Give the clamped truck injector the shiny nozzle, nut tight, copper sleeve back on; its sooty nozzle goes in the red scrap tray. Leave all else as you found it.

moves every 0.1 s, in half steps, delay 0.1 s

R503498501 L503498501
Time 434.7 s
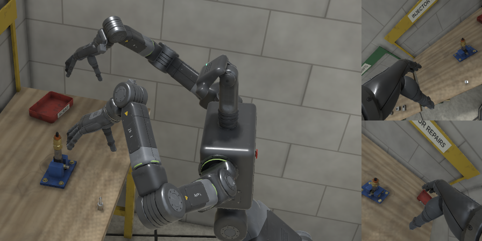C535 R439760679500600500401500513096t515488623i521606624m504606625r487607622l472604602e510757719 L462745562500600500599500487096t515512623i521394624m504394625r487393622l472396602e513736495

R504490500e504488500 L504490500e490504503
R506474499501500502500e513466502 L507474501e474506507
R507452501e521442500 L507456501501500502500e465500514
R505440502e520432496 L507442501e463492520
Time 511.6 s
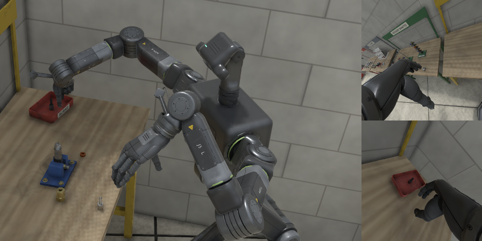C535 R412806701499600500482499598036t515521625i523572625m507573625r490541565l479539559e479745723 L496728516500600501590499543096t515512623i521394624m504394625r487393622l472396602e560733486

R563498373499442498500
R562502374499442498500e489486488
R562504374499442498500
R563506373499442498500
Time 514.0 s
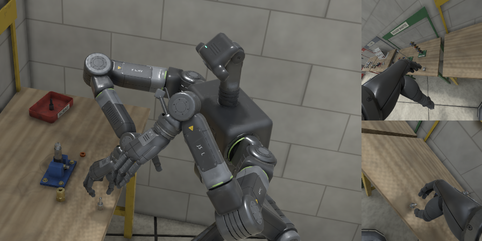C535 R465822594500600500402500482036t515521625i523572625m507573625r490540566l479539559e453743662 L497728515500600501590499543096t515512623i521394624m504394625r487393622l472396602e560733487

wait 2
R501498502
hold
R499498503
hold
R500500504
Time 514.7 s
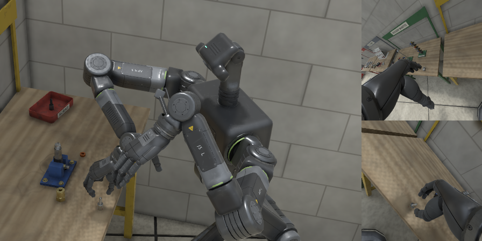C535 R465822594500600500402500483036t515521625i523572625m507573625r490540566l479539559e453743662 L496728515500600501590499543096t515512623i521394624m504394625r487393622l472396602e560733486

hold
hold
hold
R501510502t500506500i500495500m500495500
R501524502
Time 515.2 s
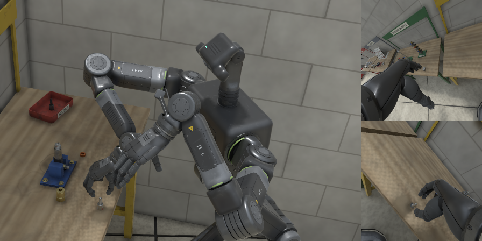C535 R464822595500600500402500483036t515521625i523572625m507572625r490540566l479539559e453743662 L496728515500600501590499543096t515512623i521394624m504394625r487393622l472396602e560733486

R501542502i500495500m500494500
R502550504t500505500i500495500m500494500
R502552504t500504500i500495500m500494500
R501546502t500505500i500495500m500494500
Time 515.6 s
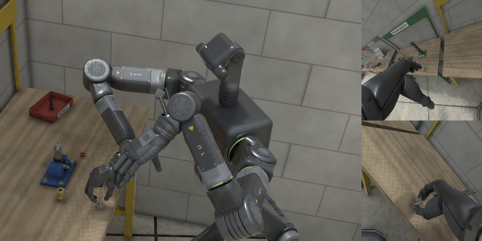C535 R464832595500600500402500483020t515529625i523564625m507564626r490540566l479539559e452750660 L496728515500600501590499543096t515512623i521394624m504394625r487393622l472396602e560733486

R500532500t500504500i500495500m500494500e501516488
R501520502t500505500i500495500m500494500
R501508502t500500499i500495500m500500499
R502504504t500503499i500499500m499498499
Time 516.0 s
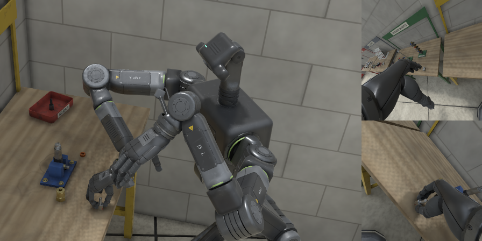C535 R464836595500600500402500483014t515530625i524560626m507560626r490540566l479539559e452752659 L497728515500600501590500543096t515512623i521394624m504394625r487393622l472396602e560733487

Rt500510497i499497498m499495497r500500499l500500499
Rt501516495i499495497m499492497r500500497l501500497
Rt502519494i499492497m500491496
Rt501513497i499494499m500493498r500500497
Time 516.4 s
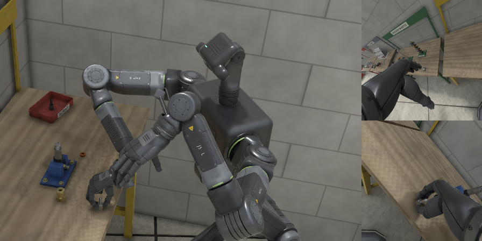C535 R464837595500600500402500483012t515532624i524560625m506559625r490540564l479539557e452752659 L496728515500600501590499543096t515512623i521394624m504394625r487393622l472396602e560733486

Rr500500497l500500498
Ri499494498l500500498
Rt501515496m500492497r500500497l500501498
R499490503t501517494i499492497m499491496r500500497l501501498
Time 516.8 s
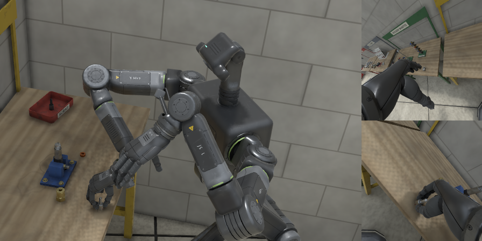C535 R464837595500600500402500483012t515532625i524559625m506559626r491540561l479539555e452752659 L497728515500600501590499543096t515512623i521394624m504394625r487393622l472396602e560733486

R498470505500502500500t501518494i498492497l500501498
R484444517498510501500t501515495i498493497m499492496r499501498l500501498
R462420539498524501500t501512496i498494498m500493497
R441408559500540500500r500501498l500501498
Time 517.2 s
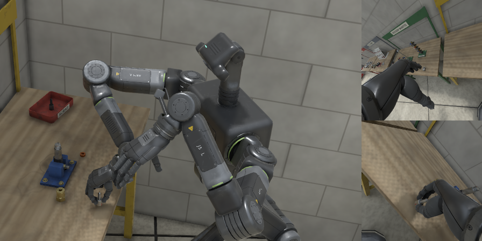C535 R462830597500600500401500487012t515532624i524559625m506559626r490540558l479541552e452749661 L496728515500600501590499543096t515512623i521394624m504394625r487393622l472396602e560733486

R429408570500554500500t501514496m500492497r500501499
R423414576500564500500t501516495i499492498
R419422577500566500500t501518494i499492497m500491496r500502499
R418426580500566500500
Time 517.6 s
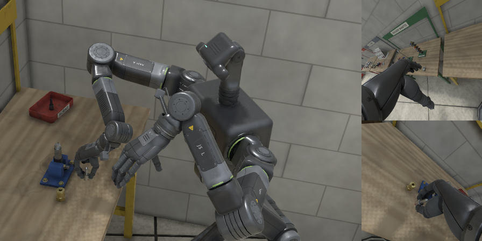C535 R449814610500600499403500522012t515532624i524559625m506559626r490541557l478542551e454740675 L497728515500600501590499543096t515512623i521394624m504394625r487393622l472396602e560733486

R416430581500566500500
R419436582502566499500e515478537
R422442578502566499500e513478529
R427456571501558502500
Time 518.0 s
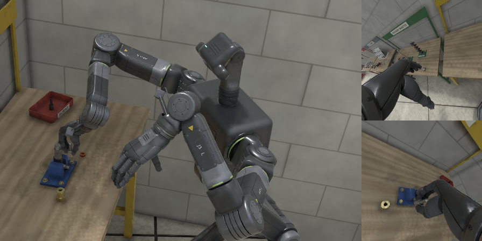C535 R433801625501600499421501562012t515532624i524559625m506559626r490543556l478542551e457735685 L496728515500600501590499543096t515512623i521394624m504394625r487393622l472396602e560733486

R436474562501544502500
R455492547501528502500
R477500526
R496504509
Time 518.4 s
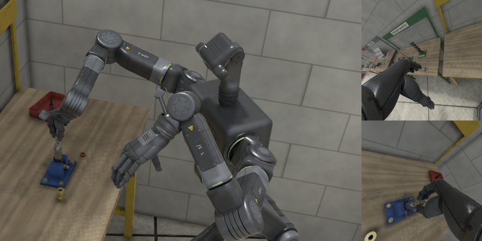C535 R421797636500600499441501581012t515532624i524559625m506559626r490543556l478542551e459734689 L496728515500600501590499543096t515512623i521394624m504394625r487393622l472396602e560733486

hold
hold
hold
hold
hold
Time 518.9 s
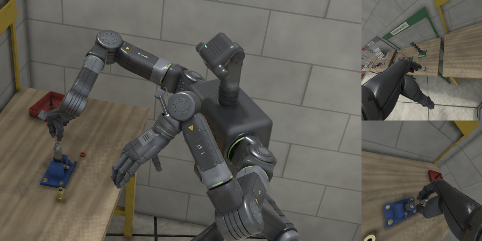C535 R421798636500600500441500581012t515532624i524559625m506559626r490543556l478542551e459735690 L496728515500600501590499543096t515512623i521394624m504394625r487393622l472396602e560733486

hold
R503500501500498500500
R503504501502496499500
R501510502
R501510502
R501510502
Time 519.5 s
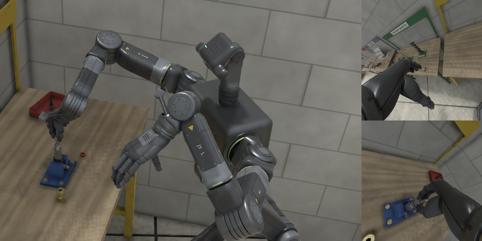C535 R421799636500600500440500580012t515532624i524559625m506559626r490543556l478542551e459735689 L496728515500600501590499543096t515512623i521394624m504394625r487393622l472396602e560733486

R503510501
R503512501
R502510499
hold
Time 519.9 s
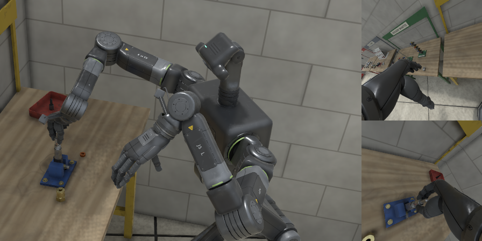C535 R421801636500600500439500580012t515532624i524559625m506559626r490543556l478542551e458736689 L496728515500600501590499543096t515512623i521394624m504394625r487393622l472396602e560733486

hold
hold
R501498502
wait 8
R503500501500502500500t500512496i499495498m500494497
R504502503500504500500t500503500i500499500m500499500
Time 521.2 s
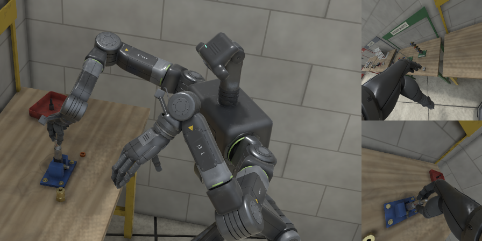C535 R421802636500600501439500580012t515532624i524559625m506559626r490543556l478542551e458736689 L496728515500600501590499543096t515512623i521394624m504394625r487393622l472396602e560733486

Rt500499500i500501500m500501500
Rt500499500i500501500m500501500
Rt500498500i500502500m500502500
R501496502t500498500i500502500m500502500
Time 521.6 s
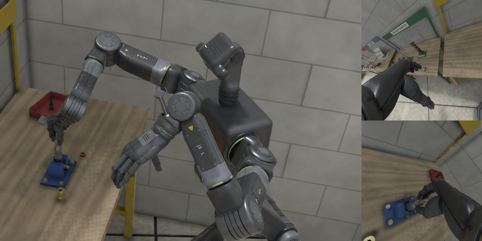C535 R421802636500600501441500581016t515530625i524561625m507561626r490543556l478542551e458736689 L496728515500600501590499543096t515512623i521394624m504394625r487393622l472396602e560733486

R501482502498498501500t500494500i500507500m500508500r500499502l500499501
R501464502498496501500t500489500i500512500m500513500r500497503l500498505
R503436501i500512500m500512500r500498506l500499504
R504418498500494500500r500499504l501498504e515450503
